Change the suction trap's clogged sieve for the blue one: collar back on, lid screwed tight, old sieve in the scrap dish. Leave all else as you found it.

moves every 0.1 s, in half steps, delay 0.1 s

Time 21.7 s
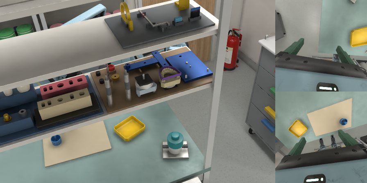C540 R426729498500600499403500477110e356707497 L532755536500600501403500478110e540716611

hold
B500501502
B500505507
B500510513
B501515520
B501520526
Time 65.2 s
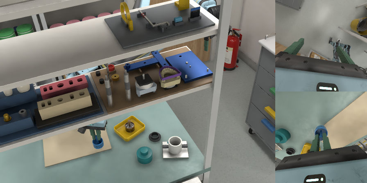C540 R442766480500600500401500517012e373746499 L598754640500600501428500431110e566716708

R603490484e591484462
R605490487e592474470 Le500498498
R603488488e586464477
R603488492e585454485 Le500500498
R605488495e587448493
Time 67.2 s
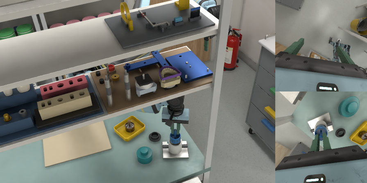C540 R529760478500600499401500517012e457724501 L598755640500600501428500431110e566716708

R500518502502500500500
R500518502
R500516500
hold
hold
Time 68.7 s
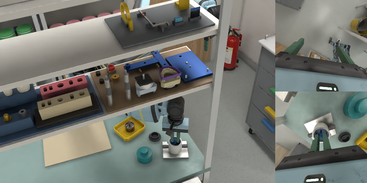C540 R529774478500600500401500516012e455731498 L598755640500600501428500431110e566716708

hold
hold
hold
hold
R500476500
R496456504500500500511
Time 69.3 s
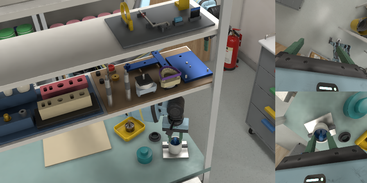C540 R529773478500600500401500516035e455731498 L598755640500600501428500431110e566716708

R479458523
R457472539500500500515
R443490551
R434506560500500500504
R434514564e427504475
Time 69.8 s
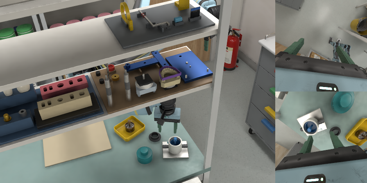C540 R519766487500600500401500516061e445727494 L598755640500600501428500431110e566716708

R438520560e437504482
R451538545
R468556528
R485558513
R496552506500500502504
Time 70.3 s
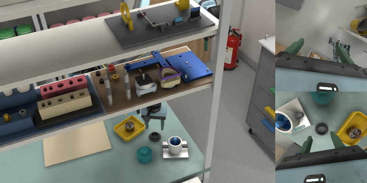C540 R506776499500600500401500516061e430731489 L598755640500600500428500431110e566716708

R500530502
R502510500500500500497
hold
R500500500
hold
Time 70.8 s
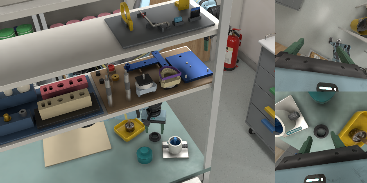C540 R506781500500600500401500517062e429734489 L598755640500600501428500431110e566716708

hold
R500516500
R500530500
R500536500
R500530500
R498518502
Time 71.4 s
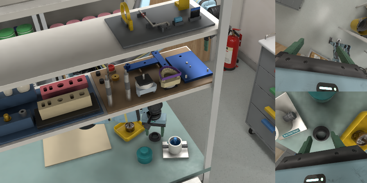C540 R506787500500600500401500517062e429737488 L598755640500600501428500431110e566716708

hold
R500500500
R502500498500500500460
R502500500500500500460
R500500500500500500460
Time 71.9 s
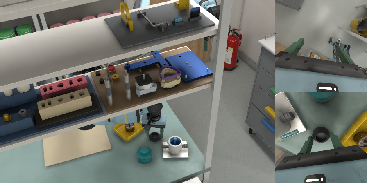C540 R506789500500600500401500517049e429738488 L598755640500600501428500431110e566716708

R500500500500500500460
R500500500500500500490
R500500500500500500490
R500498500500500500490
hold
R500500500
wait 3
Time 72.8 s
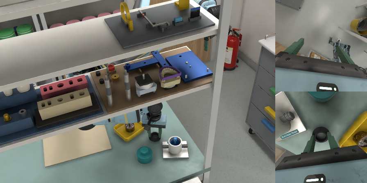C540 R506789500500600500401500517040e429738488 L598755640500600501428500431110e566716708

R500472500
R500444500e502470502
R502426500e504462506
R506422494e511460509
R523428477502500500500
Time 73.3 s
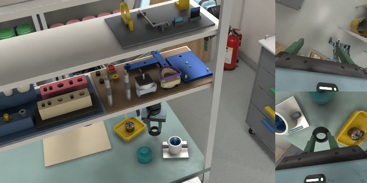C540 R506776499500600500401500517040e430733489 L598755640500600501428500431110e566716708

R541436460
R555454447
R566468440
R568480438
R564492440
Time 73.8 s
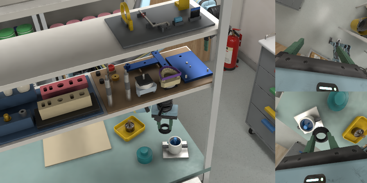C540 R520762487500600501401499517040e443726494 L598755640500600501428500431110e566716708

R547512455
R528528472
R513524485
hold
hold
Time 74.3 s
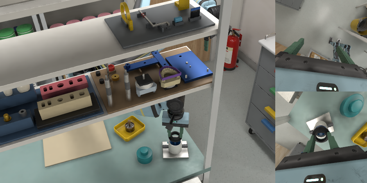C540 R529765478500600500401500517040e456727499 L598755640500600501428500431110e566716708

hold
R500514500
R500528500
R500528500
R500520500
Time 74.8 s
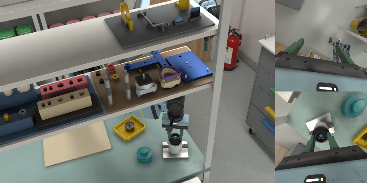C540 R529769478500600500401500517040e456729499 L598755640500600501428500431110e566716708

R500518500
R500516500
hold
R500502500
R500502500
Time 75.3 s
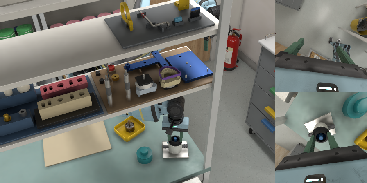C540 R529772478500600500401500517040e455731498 L598755640500600501428500431110e566716708

hold
R500502500500500500522
hold
hold
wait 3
R498474500500498500500
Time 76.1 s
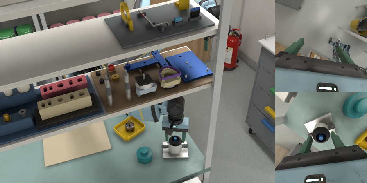C540 R529773478500600500401500517062e455731498 L598755640500600501428500431110e566716708

R490452497500494500515
R460458492500476500500
R429480484500458500525
R409500478500450500500
R405512478502446500504e406508466
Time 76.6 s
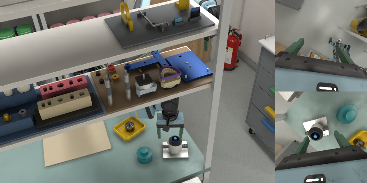C540 R520765476500600500400500499088e447728495 L598755640500600500428500431110e566716708

R409522480502446500500e403512474
R415526483500450500500
R429526484500460500500
R449518487502470500500
R472512494502484502500
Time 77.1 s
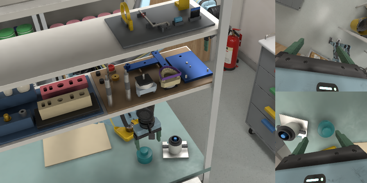C540 R496770471501600499412500453092e422732488 L598755640500600500428500431110e566716708

R492504499500496502505
R500500500500500500500
R500500500500500500497
R500500500
hold
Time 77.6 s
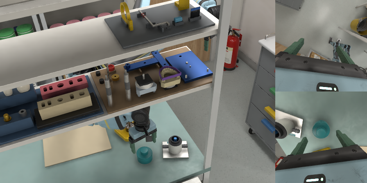C540 R493772470500600500415500447097e419733488 L598755640500600501428500431110e566716708

hold
R502524500
R502548500
R498556498
R500550498
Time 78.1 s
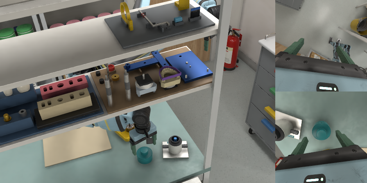C540 R493777470500600500415500447094e419735487 L598755640500600501428500431110e566716708

R500546502
R500542500
R500526498
R500508500
hold
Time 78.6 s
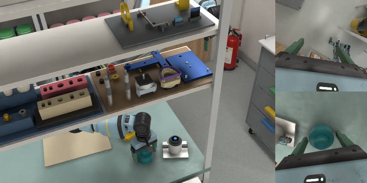C540 R493789470500600500415500447094e418740487 L598755640500600501428500431110e566716708

R500500500500500500460
R500500500500500500460
R500500500500500500460
R500500500500500500460
R500500500500500500490
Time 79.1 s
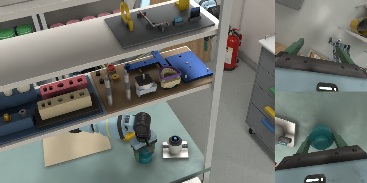C540 R493789470500600500415500447071e418740487 L598755640500600501428500431110e566716708

R500500500500500500490
R500500500500500500490
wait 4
R500474500
R502446500
R512428503500496500500e516464503
R524424505500492500500e530460506 Le500500500
R547432511500486500500
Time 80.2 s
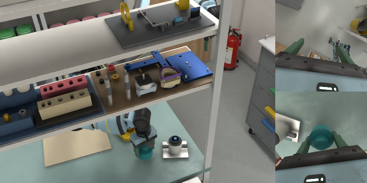C540 R494779470500600500416500446071e419736487 L598755640500600501428500431110e566716708

R567444516500482500500
R581450519500478500500
R585458519500476500500
R587468519500474500500
R585478519498476500500
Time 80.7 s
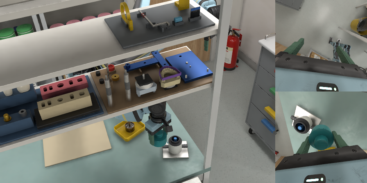C540 R512763474500600501427500432071e440728492 L598755640500600501428500431110e566716708

R571490516498480498500
R551500511500486498500
R526502504500492500500
hold
hold
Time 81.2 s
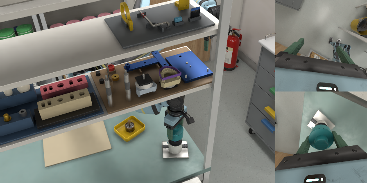C540 R529761478500600500439500421071e458726501 L598755640500600501428500431110e566716708

hold
R500516500
R500532500
R500538498
R500536498
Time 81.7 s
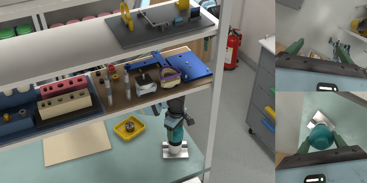C540 R529764478500600500439500420071e457727500 L598755640500600501428500431110e566716708

R500530500
R500522500
R500520500
R500518500
R500510500
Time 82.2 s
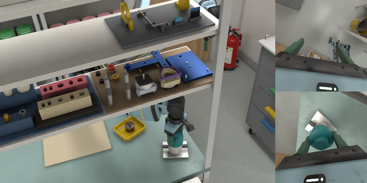C540 R529772478500600500439500421071e456731498 L598755640500600501428500431110e566716708

hold
hold
R500504498500546500500
R500504498500590500500
R500504498500604500500
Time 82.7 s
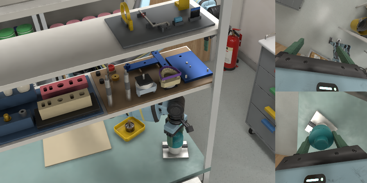C540 R529773478500600500429500430071e456732498 L598755640500600501428500431110e566716708

R500504500500606500500e496492500
R500504500500608500500
R502504500500606502500
R502504500500606502500
R502504500500606502500
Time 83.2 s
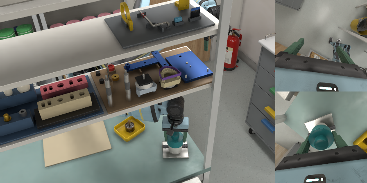C540 R529773478500600500402500522071e455731498 L598755640500600501428500431110e566716708

R502504500500606502500
R502504500500608502500
R502504498500606502500
R502504498500606502500
R504504498502608502500
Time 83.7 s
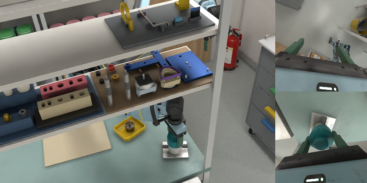C540 R528773478501600500466501594071e454730498 L598755640500600501428500431110e566716708

R504504498502608502500
R502504498500606502500
R502504496500606502500
R502504496502606502500e506494504
R502504496500606502500
